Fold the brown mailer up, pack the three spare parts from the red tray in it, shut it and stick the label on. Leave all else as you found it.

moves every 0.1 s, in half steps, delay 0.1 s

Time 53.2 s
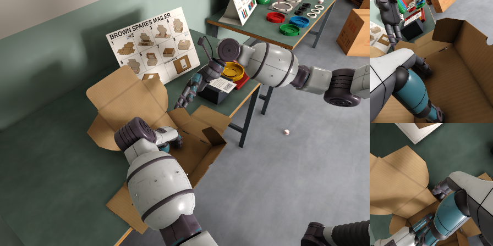C547 R497651417453532418469581550119t521486652i529631653m506630655e641638423 L484681381503600499453500412097t521499654i530383655m505383653e521640265

R443512473482496490500m500501499
R445520476487498489500i501498501
R449530482491500489500
R456528488493500489500
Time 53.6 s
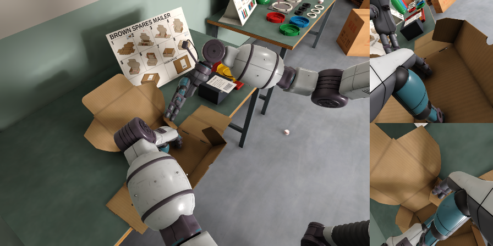C547 R487652411458526413474588539119t521486652i530630653m506630654e628637420 L484681381503600499453501412097t521500653i530383655m506383653e521640265

R475522494496500492500i500499500
hold
hold
hold
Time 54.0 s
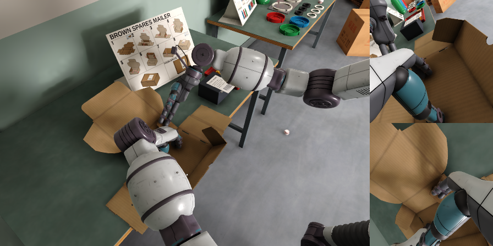C547 R482656409459525412478591536119t521486652i530628654m506630654e621635419 L484681381503600499453501412097t521500653i530383655m506383653e521640265

Ri500502499
hold
Ri500501499
R497508501
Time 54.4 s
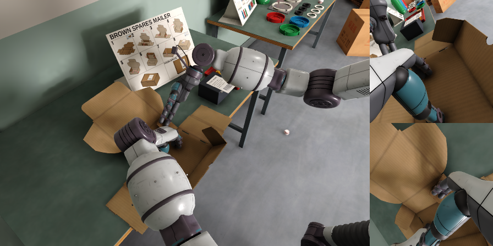C547 R482656409459525412478591536119t521486652i530628653m506630654e621635419 L484681381503600499453501412097t521500653i530383655m505383653e521640265

Ri500498500
R497506501i500496501
Ri499495502
Ri499494502
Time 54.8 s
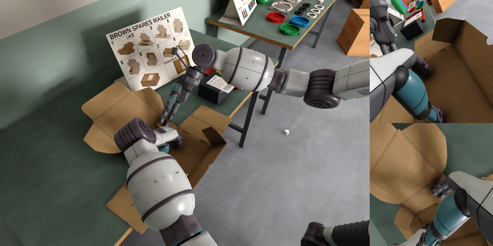C547 R482656409459525412478591536119t521486652i530626653m506630654e621635419 L484681381503600499453501412097t521500653i530383655m505383653e521640265

Ri499493502
Ri500496501
R509498505i500505499
R544480514505498504500i501509498
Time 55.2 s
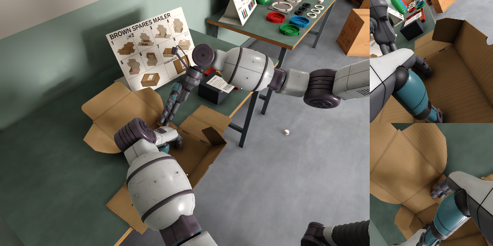C547 R482656409459525412478591536118t521486652i529619656m506630654e621635419 L484681381503600499453501412097t521500653i530383655m505383653e521640265

R579466523512494510500i501509498m500500501
R596466527517488518500i501506498
R595480524520486523500i500503499
R584494521523484526500i500501500
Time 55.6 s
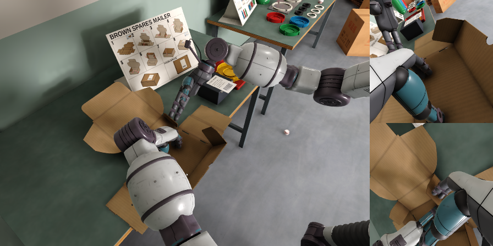C547 R495651413460530413471586542119t521486652i530629654m506630655e635637422 L484681381503600499453501412097t521500653i530383655m506382653e521640265

R574500519525484527500
R566506517525482527500
R562510516524482524500
R558514514524484524500
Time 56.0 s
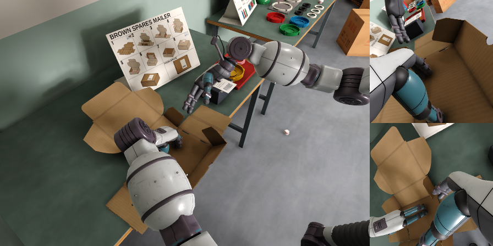C547 R511650417464538415452570552119t521486652i530630653m506630655e654638424 L484681381503600499453501412097t521500653i530383655m505383653e521640265

R556516514525484527500e583494497
R555518513525484527500
R553520513525484527500
R551522512523486526500m500500499
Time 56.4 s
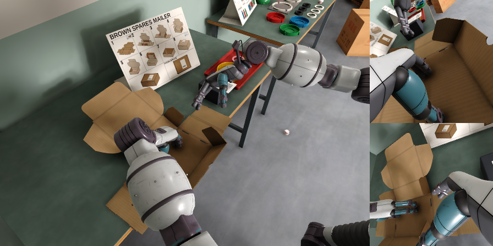C547 R523653419466547419434550556119t521486652i530630654m506630655e671636424 L484681381503600499453501412098t521500653i530383655m506383653e521640265

R550524514524486524500
R547524511524484524500
R544524512526484525500
R545526510525484527500
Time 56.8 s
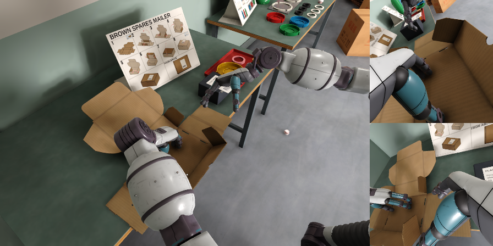C547 R533657422465554424421527556119t521486652i530630654m506630654e685635422 L484681381503600499453501412098t521500653i530383655m506383653e521640265

R545528510525484527500
R545530510524484524500
R543530512524486524500
R541530511525486527500
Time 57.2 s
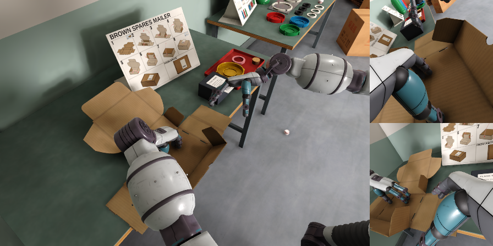C547 R543663424462561430413502549119t521486652i530630654m506630654e696635417 L484681381503600499453501412098t521500653i530383655m505383653e521640265

R539532508525484527500
R539532508526484525500
R539534510524484524500
R539536508524484524500
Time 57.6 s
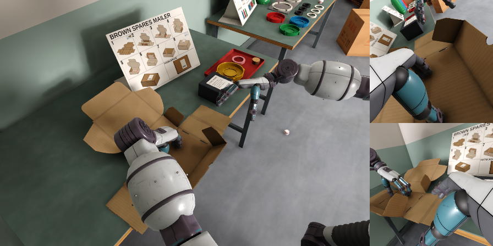C547 R551668427457565438410477538119t521486652i530630654m506630654e702637410 L484681381503600499453501412098t521500653i530383655m505383653e521640265

R537538508526484525500
R535538509526484525500
R534538511526482525500
R534540511526482525500
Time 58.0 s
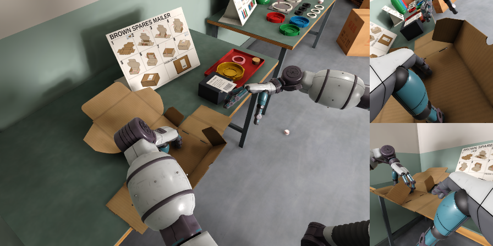C547 R559675429451568445413456522119t521486652i530630654m506630654e704642400 L484681381503600499453501412098t521500653i530383655m505382653e521640265

R532542510526484525500
R530544510526484525500
R529546509526484525500
R528548511526484525500
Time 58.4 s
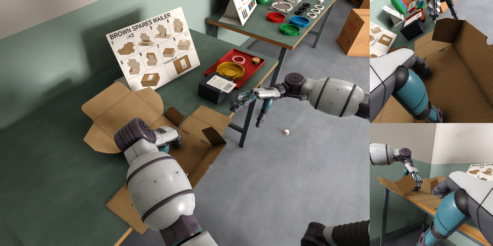C547 R566683431444567451422438504119t521486652i530630654m506630654e701647392 L484681381503600499453501412098t521500653i530383655m505382653e521640265

R525552512526484525500
R523558514526482523500
R516566516524482522500
R502580520523484520500
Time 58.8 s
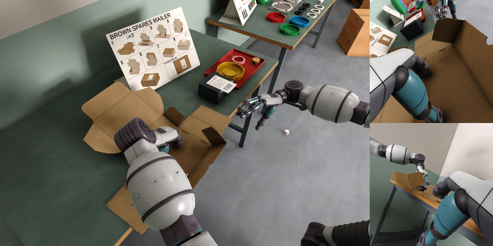C547 R571693433436564457436425483119t521486652i530630654m506630654e695650389 L484681381503600499453501412098t521500653i530383655m505382653e521640265

R484582516518488516500
R463558499512492508500
R445530482e460508506
R438514472
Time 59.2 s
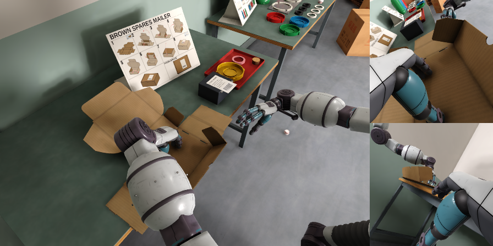C547 R569707436431560460448420469119t521486652i530630654m506630654e682653391 L484681381503600499453501412098t521501653i530383655m506383653e521640265

R445510474
R465506485
hold
hold
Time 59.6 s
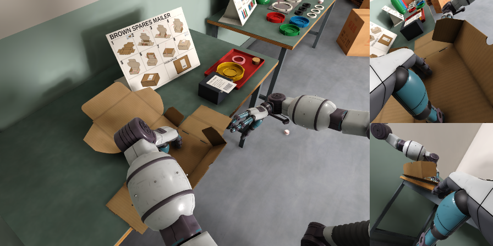C547 R559709431432561460447421468119t521486652i530630654m506630654e676655391 L484681381503600499453501412098t521500653i530383655m506382653e521640265

hold
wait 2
R500500500
hold
hold
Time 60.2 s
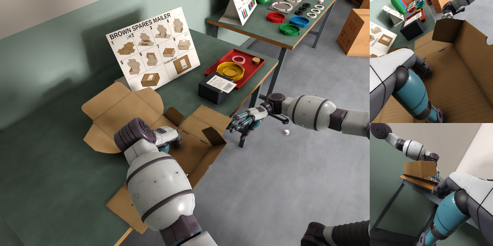C547 R559709431432562460447421468119t521486652i530630654m506630654e677655390 L484681381503600499453501412098t521500653i530383655m506382653e521640265

hold
R497480503
R496456505
R496440507
